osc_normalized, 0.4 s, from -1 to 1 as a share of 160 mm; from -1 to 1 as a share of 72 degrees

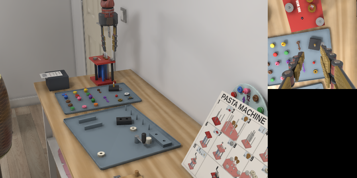R 769 39 235, 1 1 -100, 94 -35 0, 37. Base. Camera -209 -1566 745, 54 76 -37, 81 -58 -1

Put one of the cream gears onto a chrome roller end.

[-0.217, -0.550, -0.020, -0.003, -0.001, 0.007, 0.43, 0.000, 0.000, 0.000]
